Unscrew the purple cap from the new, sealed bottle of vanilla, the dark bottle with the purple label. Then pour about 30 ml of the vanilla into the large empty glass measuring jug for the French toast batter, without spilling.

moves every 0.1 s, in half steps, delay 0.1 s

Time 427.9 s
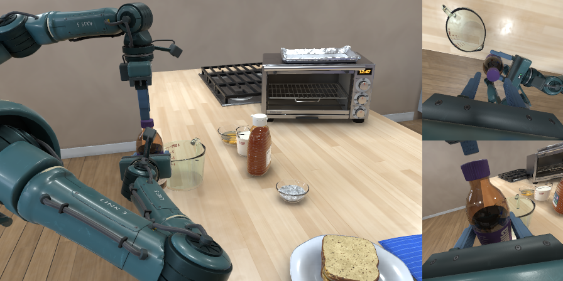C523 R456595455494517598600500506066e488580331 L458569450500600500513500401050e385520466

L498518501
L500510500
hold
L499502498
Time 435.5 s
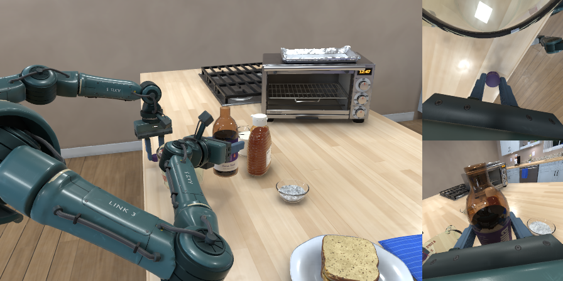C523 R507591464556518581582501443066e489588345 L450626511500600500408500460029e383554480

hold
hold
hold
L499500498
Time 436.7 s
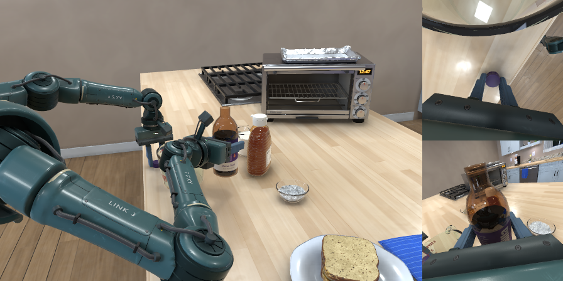C523 R507591464556518581582501443066e489588345 L450631511500600500408500461029e384557479

hold
hold
hold
hold
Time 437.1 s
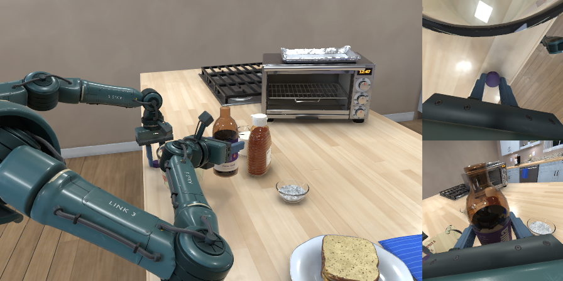C523 R507591464556518581582501443066e489588345 L450631511500600500408500461029e384557479

hold
L498500501500500500517
hold
hold
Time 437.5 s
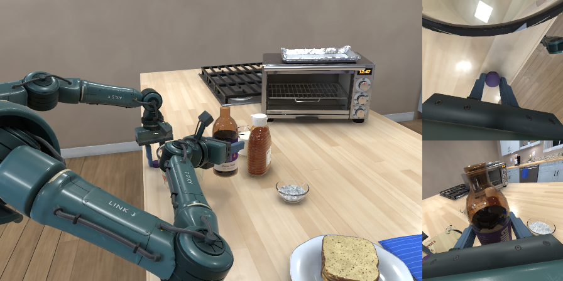C523 R507591464556518581582501443066e489588345 L450631511500600500408500461035e384557479

hold
L499494498
L499478498
L500466500
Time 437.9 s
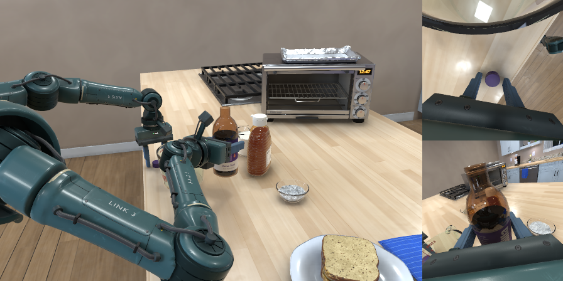C523 R507591464556518581582501443066e489588345 L450630511500600500408500461046e384557479

L502476499
L500492500
hold
hold
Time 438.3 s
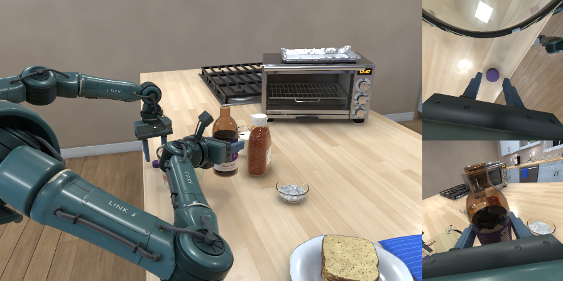C523 R507591464556518581582501443066e489588345 L450626511500600500408500461046e383554480

R499498498499500498500 L499492498
R497498500496500495500 L499482498
R498498501494500489500 L500468500
R497496502491500485500 L497454500
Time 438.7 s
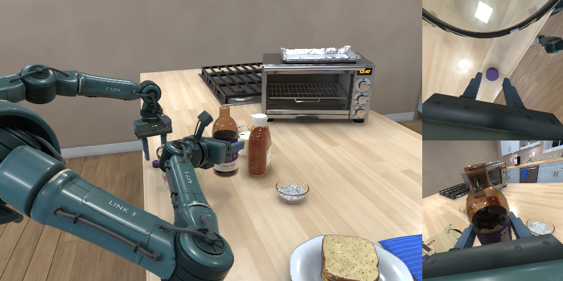C523 R507591464556518581582498443066e489588345 L450624510500600500408500461046e383552481

R495498504487500480500 L492438496
R494498502483500475500 L488428491
R494496502481500472500 L483418488
R492496503480500470500 L477412483
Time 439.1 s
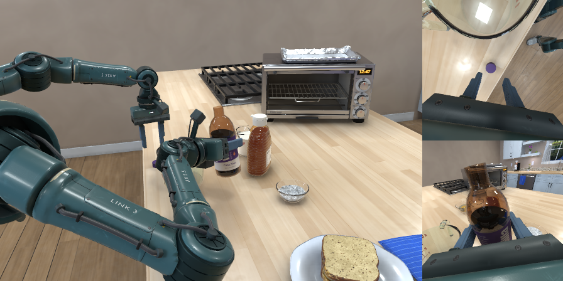C523 R506591465559517579581481444066e490588348 L448611510500600500408500460046e380543483

R492498503477500470500 L468414479
R492496503478498469500 L464422477
R492496503480498470500 L468434479
R495496504481500472500 L474446482
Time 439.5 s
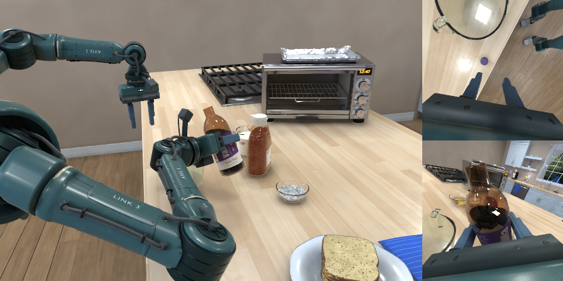C523 R505591465563516576573454450066e491587351 L442593505500600500408500460046e370529486

R495498504481500472500 L480460487
R495496504482500473500 L485474491
R494498502482500476500 L492486493500500500500
R492498503482500476500
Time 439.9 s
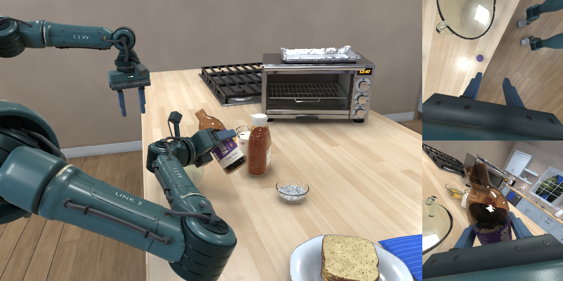C523 R503590466566513574561432458066e491587354 L438584502500600500408500460046e365522486

R495496504483500475500
R495498504483500475500
R495498504484500477500
R494498502484500479500
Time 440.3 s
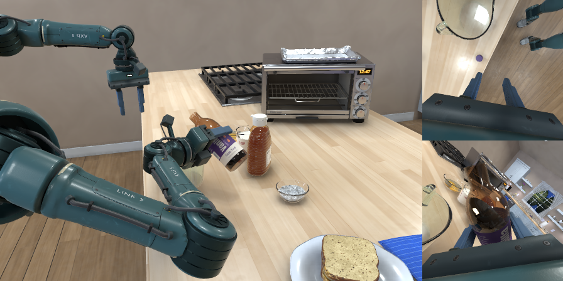C523 R502590467568510573546417468066e492587356 L438583502500600500408500460046e364521486

R496498501487500483500
R497496502491500485500
R497496502493500488500
R497498502494500492500
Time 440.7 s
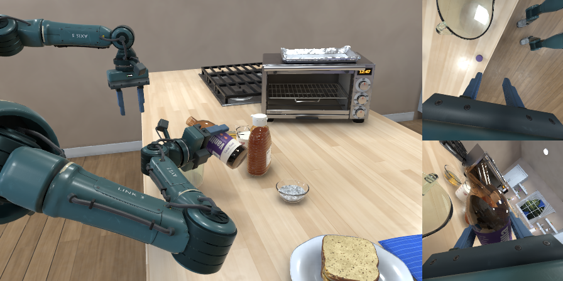C523 R501590467570507572534409476066e492587358 L438583502500600500408500460046e364522486

hold
hold
hold
hold
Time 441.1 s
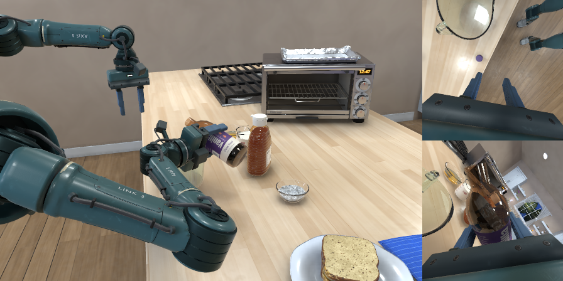C523 R501590468570507571531407478066e492587359 L438583502500600500408500460046e364522486

hold
hold
hold
hold
